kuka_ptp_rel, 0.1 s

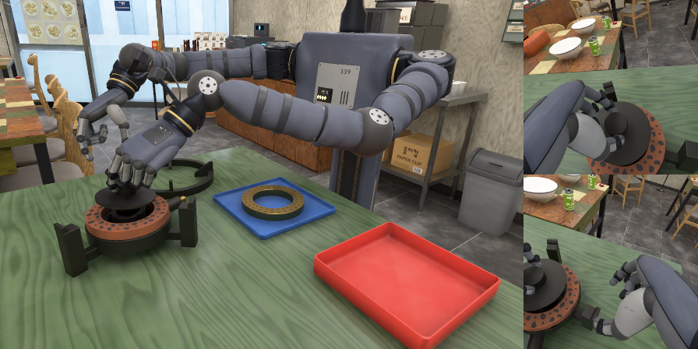R joints 83 49 -75 89 62 -62 71, 681 -230 940, 14 40 -91, 94 -34 0, 35, tips 15 12 124, 15 81 125, 6 44 74, -10 41 66, -22 39 59. L joints 74 0 -60 59 34 -65 70, 725 -96 920, 14 -40 -90, -98 -15 -9, 17, tips 15 -24 124, 22 -67 126, 6 -44 64, -10 -42 57, -21 -40 52. Torso joints 584. Camera 1037 434 1194, -74 -55 -40, -61 80 2

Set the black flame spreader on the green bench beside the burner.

R: PTP_REL {A1 -0.01, A2 0.05, A3 0.01, A4 0.03, A5 0.02, A6 0.02, A7 -0.01}
R: GRIP(35.7)
L: PTP_REL {A1 -0.02, A2 1.99, A3 0.88, A4 1.39, A5 0.99, A6 -0.47, A7 -1.32}
L: GRIP(1.7)
L: SET_thumb({thumb_x 1.6, thumb_y -1.0, thumb_z 0.0})
